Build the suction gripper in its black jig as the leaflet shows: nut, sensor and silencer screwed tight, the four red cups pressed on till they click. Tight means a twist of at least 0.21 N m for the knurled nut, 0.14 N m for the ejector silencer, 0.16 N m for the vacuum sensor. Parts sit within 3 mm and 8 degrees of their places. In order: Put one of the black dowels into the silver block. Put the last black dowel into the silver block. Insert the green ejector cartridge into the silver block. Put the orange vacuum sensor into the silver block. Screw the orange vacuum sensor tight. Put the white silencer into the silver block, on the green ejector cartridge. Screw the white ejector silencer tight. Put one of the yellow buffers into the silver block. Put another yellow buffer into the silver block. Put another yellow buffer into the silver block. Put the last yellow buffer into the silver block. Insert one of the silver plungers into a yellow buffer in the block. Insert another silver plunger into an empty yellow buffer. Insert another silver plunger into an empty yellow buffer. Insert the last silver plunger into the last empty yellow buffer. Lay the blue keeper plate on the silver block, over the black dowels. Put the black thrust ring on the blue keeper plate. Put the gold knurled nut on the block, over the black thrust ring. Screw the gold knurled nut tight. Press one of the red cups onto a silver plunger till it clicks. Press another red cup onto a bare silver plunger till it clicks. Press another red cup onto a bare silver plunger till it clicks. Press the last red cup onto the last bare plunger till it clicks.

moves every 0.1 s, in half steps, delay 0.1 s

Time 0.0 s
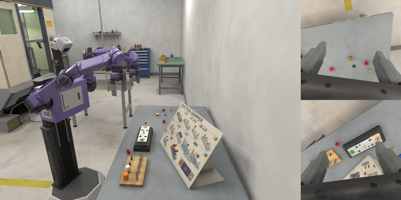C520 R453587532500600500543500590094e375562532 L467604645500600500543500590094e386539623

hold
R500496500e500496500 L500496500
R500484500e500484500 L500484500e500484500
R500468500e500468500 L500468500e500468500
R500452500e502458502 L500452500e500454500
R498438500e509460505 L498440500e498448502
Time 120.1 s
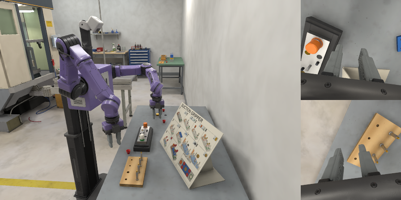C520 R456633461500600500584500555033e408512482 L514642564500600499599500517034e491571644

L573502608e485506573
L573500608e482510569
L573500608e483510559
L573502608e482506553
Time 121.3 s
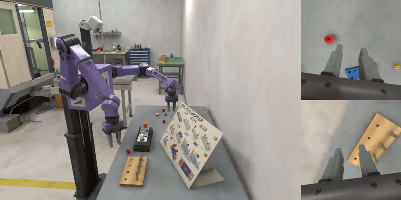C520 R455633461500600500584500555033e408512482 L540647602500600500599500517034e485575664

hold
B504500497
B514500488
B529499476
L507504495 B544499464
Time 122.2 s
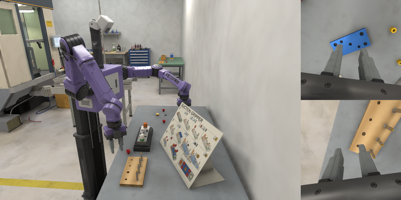C520 R462633443500600500591500542033e419512470 L566648570499600500600501502034e525575636

B547498463
B533499472
L495496505 B517500486
R497496507
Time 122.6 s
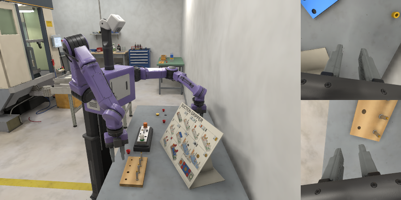C520 R465633431500600500594500533033e424512464 L581648547500600500600500491034e544575620

L493494509
hold
hold
hold
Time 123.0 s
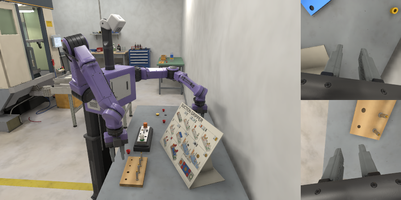C520 R464632432501600500595500533033e424512464 L580647548500600499600500491034e543575621

L502502498
hold
hold
hold
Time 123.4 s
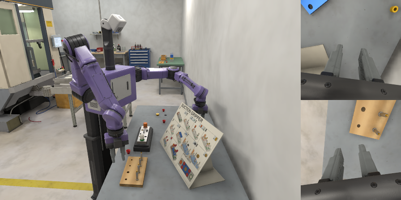C520 R465633431500600500595500533033e424512464 L581647547500600500600500491034e543575621

hold
hold
R516510502500494500497 L514506510
R531518507500488500500 L528512522
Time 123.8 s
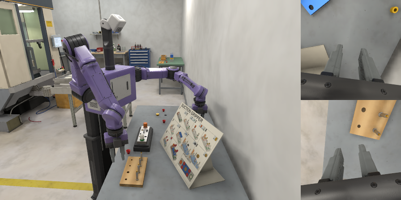C520 R465633431500600500595500533033e424512464 L581647547500600500600500491034e543575621

R557532514500478500500 L549522541
R575540517500472500500 L566528551
R586548517500468500500 L580534561
R581550516500470500500 L582536564e499526496
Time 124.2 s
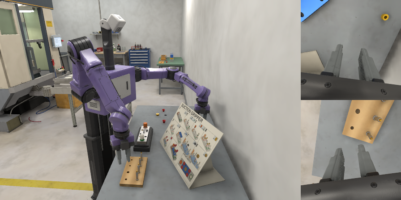C520 R475638434500600500589500545030e434517460 L590651554500600500600500491034e543577621

R556548512500478500500 L578536563e500528490
R529542508500488498500 L569536556e500528486
R509526503 L548538539
R502512500 L526534522
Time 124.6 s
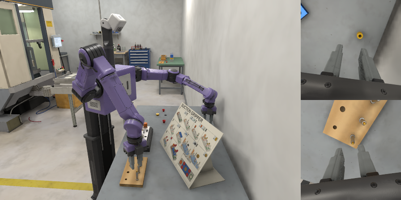C520 R484647436499600500583501556030e442523457 L603658565499600500600501491034e543582619

L509522507
L502510502
hold
hold
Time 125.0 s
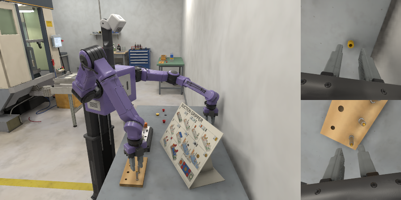C520 R484648435500600500583500556030e442523457 L606661567500600500600500491034e543583618

hold
L498514502
L499528504
L499538504
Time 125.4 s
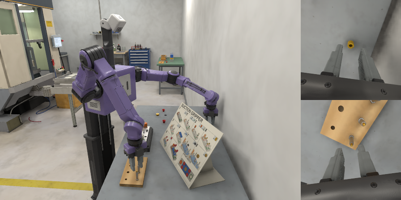C520 R484648435500600500583500556030e442523457 L605663567500600500600500491034e543584618

L500532502
L500520500
L498510500
hold
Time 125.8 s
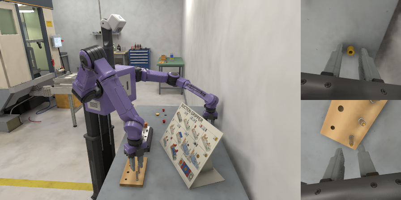C520 R484648435500600500583500556030e442523457 L605668567500600500600500491034e543586617

L498500500500500500466
hold
hold
hold
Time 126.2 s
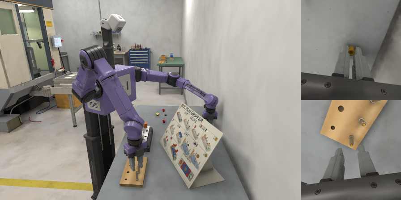C520 R484648435500600500583500556030e442523457 L605668567500600500600500491012e543586617

L500498500
L498486500
L494472501
L474460502
L450454503e492476556
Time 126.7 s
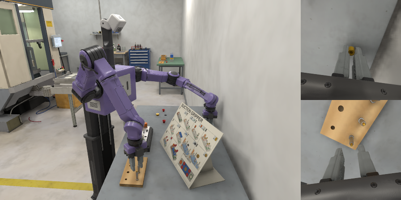C520 R484648435500600500583500556030e442523457 L604664567500600500600500491012e543584619

L416458505e485474575
L392466506e480476580
L372478507e475480579
L365484506e471482575
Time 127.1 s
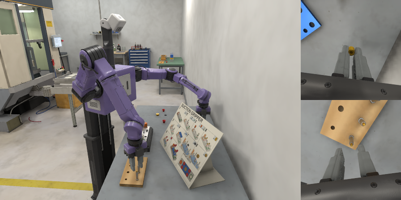C520 R484648436500600500583500556030e442523457 L587658568501600500600499491012e539579634

L363486504e470488567
L363488502e472492555
L364488496e478494540
L365488488e484496527
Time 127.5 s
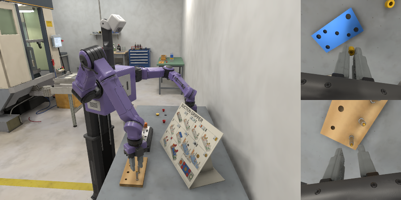C520 R484647435500600500583500556030e442523457 L563655569501600499600499491012e534577644

R500500500 L367488476
L369486465
L374486454502502502500
L376486444
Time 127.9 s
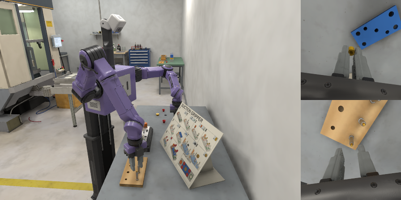C520 R484647436500600500583500556030e442523457 L540653563500600500600500491012e534576644

L382486431e538500430
L389486424e539504411
L396486414
L401486408
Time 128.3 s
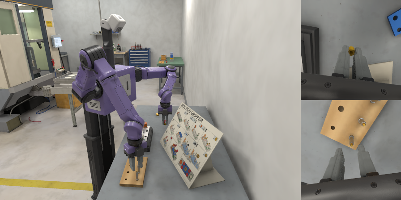C520 R484647435500600500583500556030e442523457 L520650551500600501600500491012e541576629

L405488403
L408488399e515494356
L412488398498500500500e504498362
L416490401e490502366
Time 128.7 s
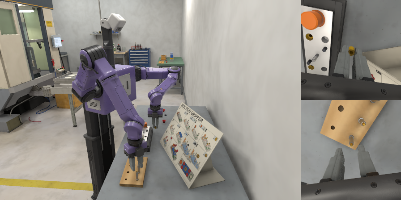C520 R484648435500600500583500556030e442523457 L504649533500600501600500490012e545575603

L427496416e483502385
L441504430e480506408
L461514455
L478514473
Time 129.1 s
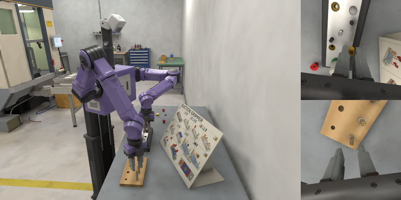C520 R484648435500600500583500556030e442523457 L492649520500600501600500490012e541575585

hold
L497504496
L500502500
hold
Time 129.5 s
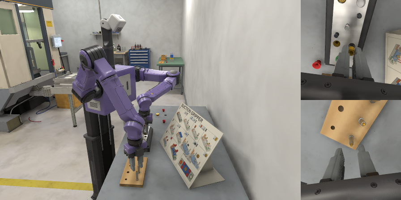C520 R484647436500600500583500556030e442523457 L491650519500600500600500490012e541576584

hold
L502506500
L504514501
L502518502
L502518502
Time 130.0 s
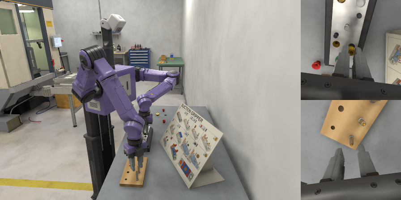C520 R484648435500600500583500556030e442523457 L492652519500600500600500490012e541577584

L500516500
L500516500
hold
hold
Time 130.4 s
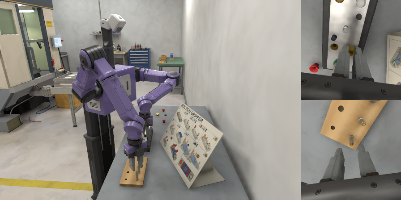C520 R484648435500600500583500556030e442523457 L492655519500600500600500490012e541579584

hold
L500500500500500500510
L500500500500500500509
hold
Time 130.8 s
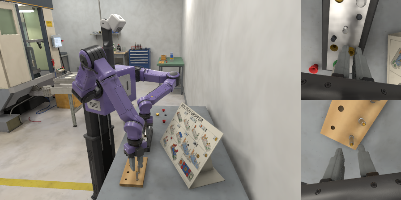C520 R484648435500600500583500556030e442523457 L492655519500600500600500490022e541579584

hold
L498496500
L500478500e503494506
L503458504500500500513
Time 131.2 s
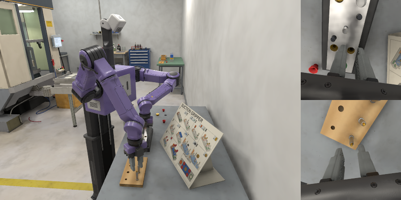C520 R484648435500600500583500556030e442523457 L492655519500600500600500490021e541578584

L517438520
L533434542e517456560
L555450569e520472594
L570474589e518490623
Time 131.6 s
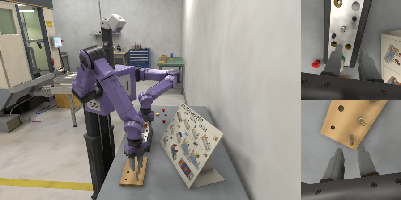C520 R484648435500600500583500556030e442523457 L495645523500600500600500490034e543572593

L580492601e511500642
L582500603e500502648
L582500603e486504646
L582502601e473504642
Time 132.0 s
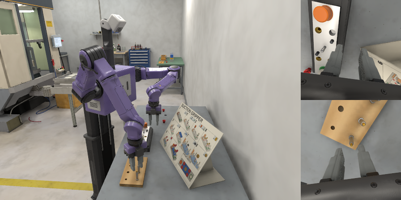C520 R484647436500600500583500556030e442523457 L509642540500600499600500490034e544572618

L587502596e464508635
L591502594
L596502589
L600502586
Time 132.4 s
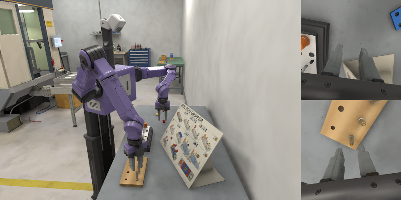C520 R484647436500600500583500556030e442523457 L524643557500600499600500490034e536573641

L603500580
L608500575
L612500570
L615502566e476506532
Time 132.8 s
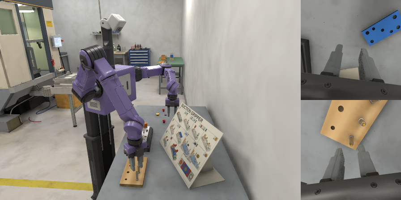C520 R484648436500600500583500556030e442523457 L542642570500600500600500490034e528573653

L616502559e487506518
L618500555e497506507
L617500551e504500497
L617504551e510500488
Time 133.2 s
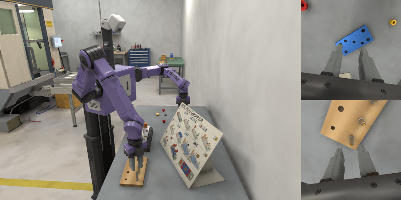C520 R484648436500600500583500556030e442523457 L563643581499600500600501490034e527574655

L615518550e515504482
Re500502500 L606538545e520512475
L578568533
L545588519
